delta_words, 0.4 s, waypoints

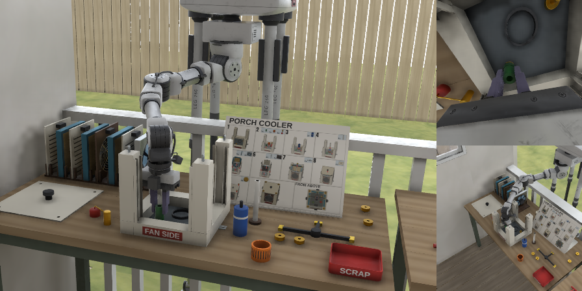R -154 608 1354, 1 100 0, 94 0 -35, 24. Base. Camera 658, 1 29 96, 100 -3 0

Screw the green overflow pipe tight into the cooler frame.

R right 0 cw 49 close 5 B500500500
